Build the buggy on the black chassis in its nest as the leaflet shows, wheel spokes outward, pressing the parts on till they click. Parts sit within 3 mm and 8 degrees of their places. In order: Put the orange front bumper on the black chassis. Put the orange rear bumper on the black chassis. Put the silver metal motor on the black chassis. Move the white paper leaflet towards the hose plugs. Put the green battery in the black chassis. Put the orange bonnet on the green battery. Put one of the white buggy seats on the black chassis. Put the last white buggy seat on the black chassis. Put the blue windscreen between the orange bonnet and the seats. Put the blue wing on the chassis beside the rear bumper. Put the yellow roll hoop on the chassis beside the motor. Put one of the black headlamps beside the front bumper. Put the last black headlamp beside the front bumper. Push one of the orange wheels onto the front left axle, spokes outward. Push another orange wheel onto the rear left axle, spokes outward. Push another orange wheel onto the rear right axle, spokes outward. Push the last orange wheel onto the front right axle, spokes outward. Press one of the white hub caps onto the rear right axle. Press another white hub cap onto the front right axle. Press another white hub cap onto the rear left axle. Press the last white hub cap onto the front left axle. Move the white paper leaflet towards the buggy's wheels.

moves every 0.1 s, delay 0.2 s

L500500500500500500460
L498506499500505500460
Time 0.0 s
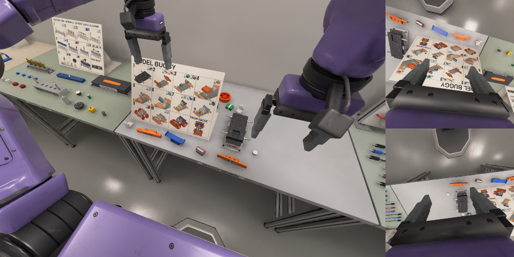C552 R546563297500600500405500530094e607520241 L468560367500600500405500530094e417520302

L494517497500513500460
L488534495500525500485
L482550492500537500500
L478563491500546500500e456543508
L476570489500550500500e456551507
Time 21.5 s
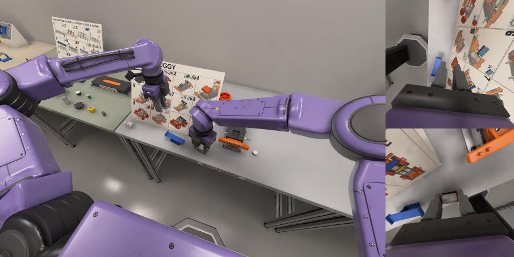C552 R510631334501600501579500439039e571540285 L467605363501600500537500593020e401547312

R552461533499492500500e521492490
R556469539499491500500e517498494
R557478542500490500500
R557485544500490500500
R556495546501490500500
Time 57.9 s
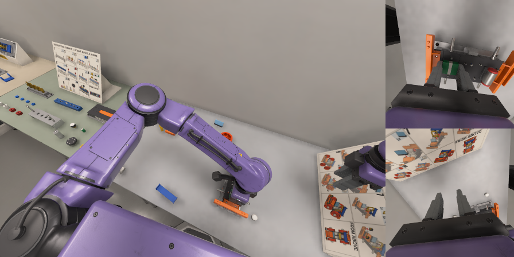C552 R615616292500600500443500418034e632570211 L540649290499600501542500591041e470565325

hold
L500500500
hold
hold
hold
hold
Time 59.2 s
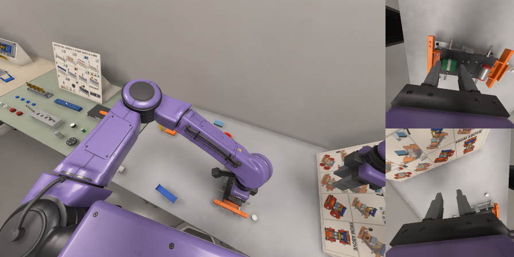C552 R615616293500600500443500418034e631570211 L537643294501600500548500588043e459563328

L449499565495533495500e422522502
L449501565495533496500e432521495
L450502565494533496500e442518491
L449504564494533497500e457517490
L448505564493533498500e469514491
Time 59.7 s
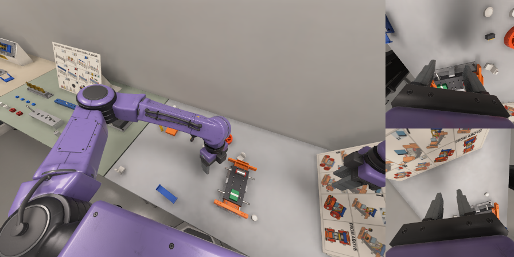C552 R616616292500600500443500418034e632570210 L516640322507599490583500555067e427572329

L448506564493533498500e480512493
L448507565493533499500e490508496
L448507564493533500500e500510499
L448509564494533501500
L449510563493532501500
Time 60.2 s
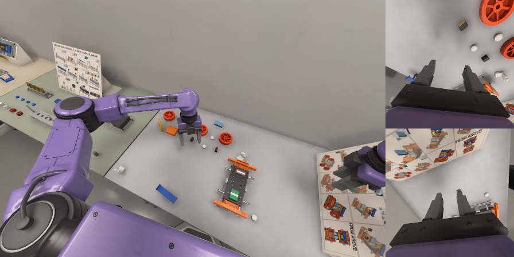C552 R616616292500600500443500418034e632570211 L493642351502597476600500507067e418577326

L453513558494529502500
L460516549495525502500
L474520532498517502500
L487522516
L496516505501503501500
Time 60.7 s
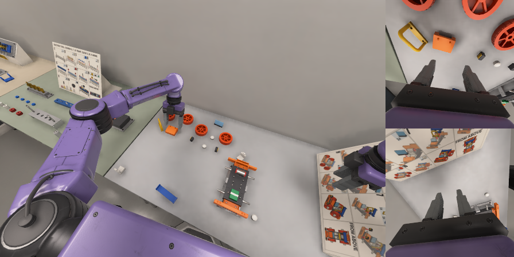C552 R616616292501600500443500418034e632570210 L472648376488594468593499463067e429581329

hold
hold
hold
hold
L501507500
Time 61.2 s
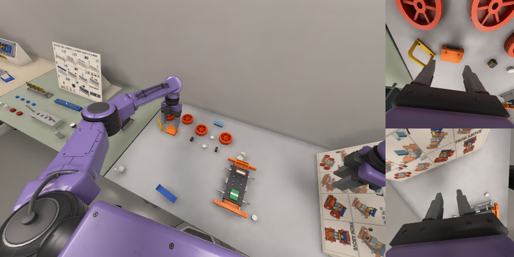C552 R615616292500600500443500418034e632570211 L469653379486594469591500459067e430583329

L501514500e503509498
L501523499e506514498
L500526500e508516498
L500524500
L500518500
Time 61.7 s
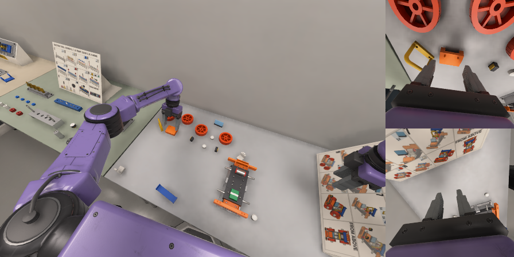C552 R615616292500600500443500418034e632570211 L470658379486594469591500459067e432587328

L500510500
L500504500501500500460
L500501500501500500460
L500500500500500500460
L500500500500500500490
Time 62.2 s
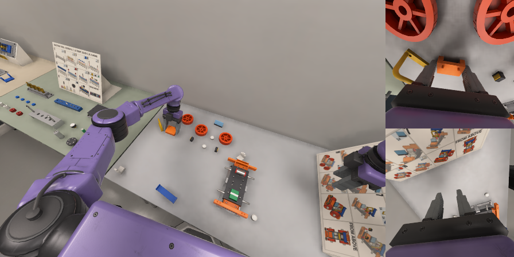C552 R615616292500600500443500418034e632570211 L470664379486594469591500459057e434590328

L500500500500500500490
L500500500500500500490
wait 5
L500489500
L501476498
L506461492
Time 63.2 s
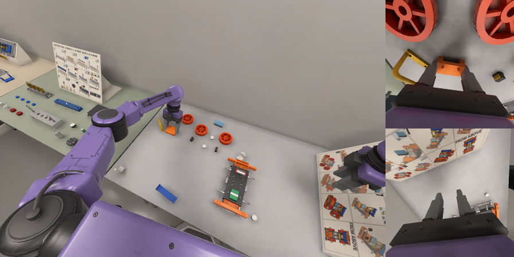C552 R615616292500600500443500418034e632570211 L470664379486594469591500459057e434589328

L514454481
L527460465e481481499
L538471451e485486498
L545482442e493491499
L548486439e501491501
